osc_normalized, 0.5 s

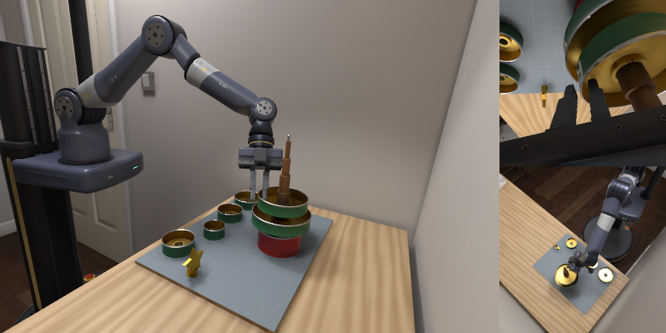R 673 -101 925, 11 -49 -87, 98 20 2, 18. Camera 780 -694 1177, -21 94 -28, 97 24 6

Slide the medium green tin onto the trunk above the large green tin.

[-0.055, 0.223, 0.269, -0.001, -0.001, 0.015, 0.68]
